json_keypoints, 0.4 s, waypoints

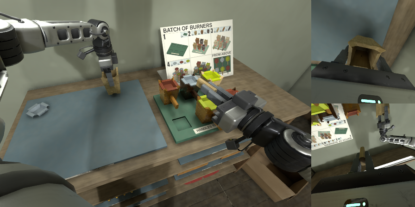R 451 44 1094, 55 84 0, -84 55 0, 13. L 511 461 958, 1 0 -100, 76 65 1, 71. Base. Head 26 45. Camera 113 37 1339, 63 32 -71, 45 -90 0
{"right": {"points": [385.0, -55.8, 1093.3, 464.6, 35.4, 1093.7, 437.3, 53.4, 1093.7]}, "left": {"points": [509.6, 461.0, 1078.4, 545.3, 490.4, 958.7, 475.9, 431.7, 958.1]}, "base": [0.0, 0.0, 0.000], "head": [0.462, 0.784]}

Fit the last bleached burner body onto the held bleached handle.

{"right": {"points": [384.7, -56.2, 1093.3, 459.0, 38.5, 1093.7, 442.3, 49.5, 1093.8]}, "left": {"points": [512.3, 356.6, 1135.8, 551.4, 367.8, 1015.9, 473.7, 344.7, 1015.8]}}
